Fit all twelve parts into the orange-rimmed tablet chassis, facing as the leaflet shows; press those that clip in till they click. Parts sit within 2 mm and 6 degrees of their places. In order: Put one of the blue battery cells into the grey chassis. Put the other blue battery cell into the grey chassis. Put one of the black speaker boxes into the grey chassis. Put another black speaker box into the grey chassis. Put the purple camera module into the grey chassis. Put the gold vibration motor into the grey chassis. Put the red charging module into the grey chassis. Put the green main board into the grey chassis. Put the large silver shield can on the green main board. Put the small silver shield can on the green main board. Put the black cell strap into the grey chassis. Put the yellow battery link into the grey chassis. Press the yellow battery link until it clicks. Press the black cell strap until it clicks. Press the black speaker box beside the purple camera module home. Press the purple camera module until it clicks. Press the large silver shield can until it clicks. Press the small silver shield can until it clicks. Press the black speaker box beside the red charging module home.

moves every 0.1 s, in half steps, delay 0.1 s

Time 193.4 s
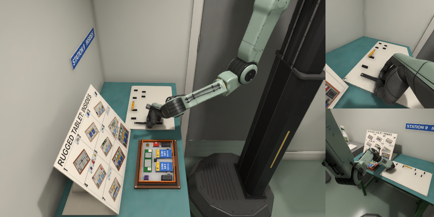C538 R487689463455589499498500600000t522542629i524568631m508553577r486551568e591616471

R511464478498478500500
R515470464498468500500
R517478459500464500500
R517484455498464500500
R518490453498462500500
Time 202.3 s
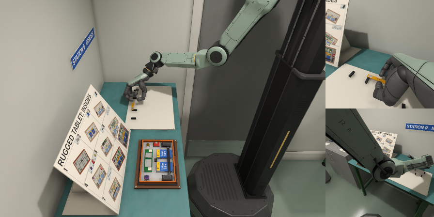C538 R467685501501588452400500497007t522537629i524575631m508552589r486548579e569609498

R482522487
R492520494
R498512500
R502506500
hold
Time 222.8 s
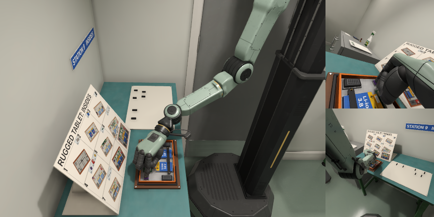C538 R490685385478587456444452432000t527552597i523557649m508552590r486548580e583614467

R506524500
R504510498
R502496498i500499500
R502490508
R501484520
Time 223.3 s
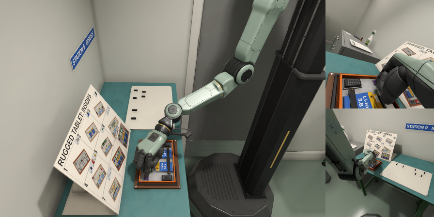C538 R490684385480589458444454431000t528553597i523559649m508552590r486548580e586615469

R503484540
R502490558
R502500556
R501504544
R501510530
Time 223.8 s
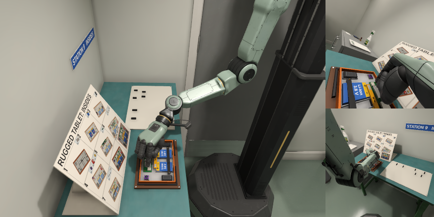C538 R491682396479589458444454431000t528553597i523558649m508552590r486548580e591616473

R501514520
R502522510
R500528504
R500530502i500499500
R502540502
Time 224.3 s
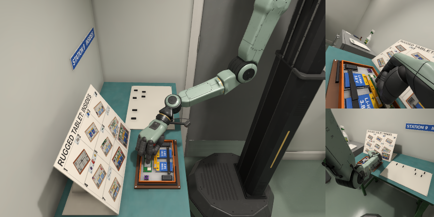C538 R491685401479588458444454431000t528553597i523559649m508552590r486548580e591616474

R500546500
R500552498i500498499
R498554498
Ri500499500
R500554498i500498499
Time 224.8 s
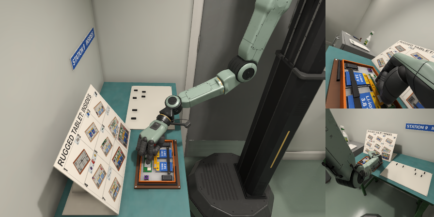C538 R491685401478587456445452432000t528553597i523558649m508552590r486548580e590616473

hold
R498552498i500499500
R500538498
R500524498i500499500
R498510496i500496499
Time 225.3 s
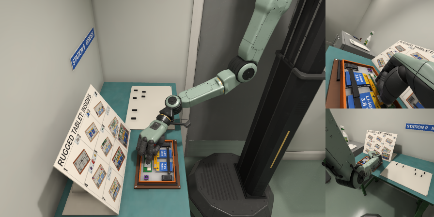C538 R491685402478587456445452432000t528553597i523560650m508552590r486548580e591616474

R498498498i501495498
R498490504
R502486510
R501484524
R499488538i499501501
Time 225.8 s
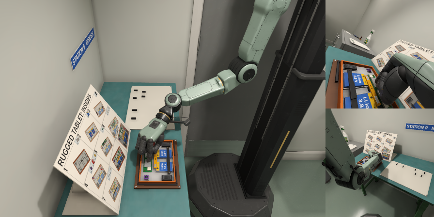C538 R491683402480589458444455431000t527552597i524555648m508552590r486548580e593617474

R499498538
R499506530i500502501
R499508520i500502501
R500512512
R500520506
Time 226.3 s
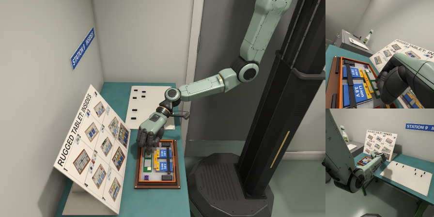C538 R491682411479589458444454431000t528553597i523558649m508552590r486548580e595617476

R500526502
R500530500
R502540500
R502548500
R500552498
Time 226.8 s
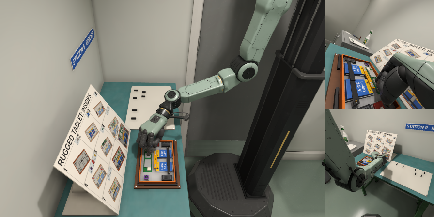C538 R491685412478588457445453432000t528553597i523559649m508552590r486548580e593617476

R498554496i499497499
hold
Ri500496499
hold
R498550498i500495498
R498538498
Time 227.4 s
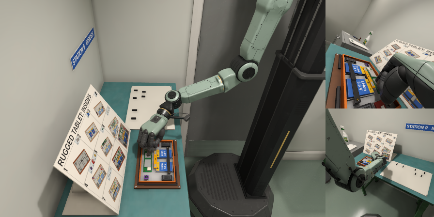C538 R491685412478587456445451432000t528553597i523560650m508552590r486548580e592617476

R496524496
R496510496i500494498
R498498500i501491497
R498490508i501494498
R499484520
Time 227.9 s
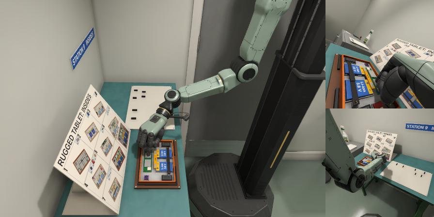C538 R491685412479588458444454431000t528553597i523557649m508552590r486548580e594617476

R497484540i499500500
R496490556i500502501
R494498554
R495506544
R495512530i500501500
